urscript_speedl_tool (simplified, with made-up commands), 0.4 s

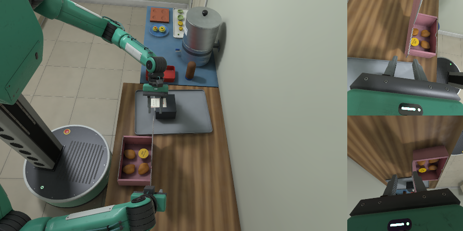R 5 836 198, 16 86 49, -99 14 7, 41. L -8 852 571, 2 77 -64, -100 1 -2, 40. Base. Camera 1043, 8 84 54, 100 -9 0

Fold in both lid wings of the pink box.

right: speedl(in_tool([0.002, 0.000, 0.009, -0.32, -0.43, -0.01]), a=5)
right: rq_move(161)
left: speedl(in_tool([0.000, 0.000, 0.000, 0.00, 0.00, 0.00]), a=5)
left: rq_move(162)
set_base([0.000, 0.000, 0.000])
